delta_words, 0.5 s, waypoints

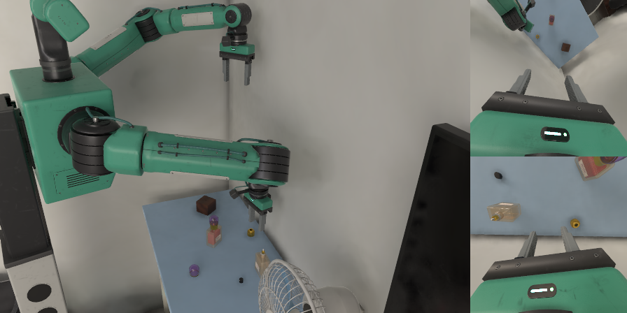R 87 850 1142, -1 100 0, -53 -1 85, 51. L 9 376 1313, 0 100 0, -84 0 54, 72. Base. Camera 975, 1 46 89, 100 -1 0

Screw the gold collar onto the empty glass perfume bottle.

R left 14 down 54 away 89 tipaway 0 L left 1 tipaway 0 B500500500
